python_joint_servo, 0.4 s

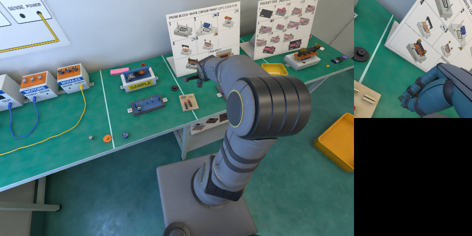R joints 27 3 18 122 -23 19 26, 482 -81 88, 0 -5 -100, 96 -29 1, 0, tips 13 33 104, 18 42 105, 3 42 106. Torso joints 444. Base. Camera 7 142 602, 52 -13 -84, -23 -97 0
arm.servo_j([0.478, 0.054, 0.316, 2.125, -0.406, 0.338, 0.457])
arm.gripper.move(0.000)
arm.move_thumb(0.013, 0.033, 0.104)
arm.move_index(0.018, 0.042, 0.105)
arm.move_middle(0.003, 0.042, 0.106)
torso.move(0.444)
base.move(0.000, 0.000, 0.000)

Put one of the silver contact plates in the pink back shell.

arm.servo_j([0.345, 0.175, 0.199, 2.005, -1.009, 0.699, 1.383])
arm.move_thumb(0.013, 0.041, 0.102)
arm.move_index(0.017, 0.037, 0.104)
arm.move_middle(0.004, 0.039, 0.105)
